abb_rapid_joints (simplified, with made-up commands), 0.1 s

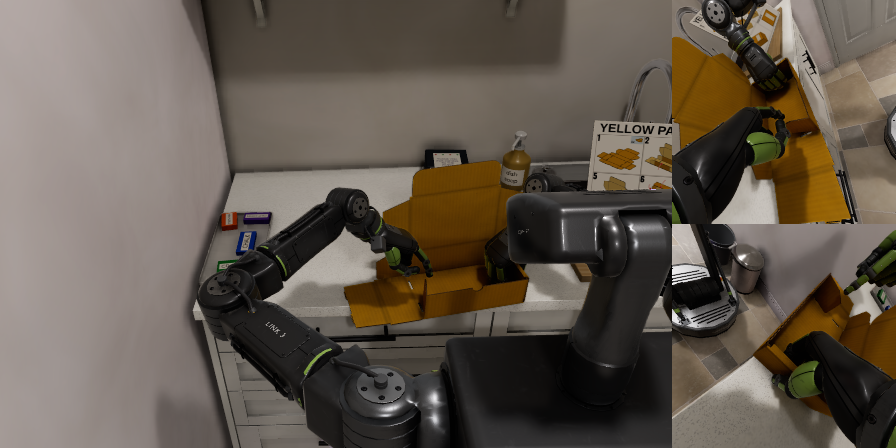R joints 82 15 -81 46 103 -86 -82, 577 -106 928, 8 -21 -97, -35 91 -23, 3, tips 19 37 124, 24 56 124, 4 54 122, -12 51 120, -27 57 109. L joints 83 46 -79 90 102 -64 -30, 520 150 995, 0 1 -100, -35 94 0, 0, tips 32 -78 95, 29 -112 121, 5 -40 64, -10 -37 59, -22 -37 54. Torso joints 429. Base. Camera -368 249 1744, 82 2 -56, 0 -100 -4
T_ROB_R: MoveAbsJ [82.0,15.2,-80.8,45.7,103.1,-86.4,-82.2], v10, fine, tool0;
T_ROB_R: g_MoveTo 3.1;
T_ROB_R: Set_thumb [18.6,37.1,124.4];
T_ROB_R: Set_index [23.8,56.3,124.4];
T_ROB_R: Set_middle [4.3,54.1,122.0];
T_ROB_R: Set_ring [-11.6,51.3,119.6];
T_ROB_R: Set_little [-27.2,57.4,109.1];
T_ROB_L: MoveAbsJ [82.6,46.4,-78.5,90.1,102.3,-63.5,-30.0], v10, fine, tool0;
T_ROB_L: g_MoveTo 0.0;
T_ROB_L: Set_thumb [32.3,-77.9,94.8];
T_ROB_L: Set_index [28.6,-111.6,120.8];
T_ROB_L: Set_middle [5.3,-40.5,64.0];
T_ROB_L: Set_ring [-10.0,-37.5,58.8];
T_ROB_L: Set_little [-22.2,-37.3,54.5];
Set_torso [428.8];
Set_base [0.0,0.0,0.0];

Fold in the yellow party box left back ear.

T_ROB_R: MoveAbsJ [80.8,14.7,-81.5,44.7,102.5,-85.6,-83.3], v100, fine, tool0;
T_ROB_R: g_MoveTo 0.4;
T_ROB_R: Set_thumb [20.1,75.1,104.2];
T_ROB_R: Set_index [20.0,38.3,116.9];
T_ROB_R: Set_middle [4.0,52.9,121.2];
T_ROB_R: Set_ring [-11.5,50.9,119.4];
T_ROB_L: MoveAbsJ [81.7,48.7,-76.8,83.1,106.2,-66.7,-39.2], v300, fine, tool0;
T_ROB_L: Set_thumb [32.7,-77.7,94.7];
T_ROB_L: Set_index [29.3,-110.2,120.9];
T_ROB_L: Set_middle [5.3,-40.5,63.9];
T_ROB_L: Set_ring [-10.1,-37.5,58.7];
T_ROB_L: Set_little [-22.1,-37.4,54.4];
Set_torso [427.3];
Set_base [0.1,0.0,0.0];
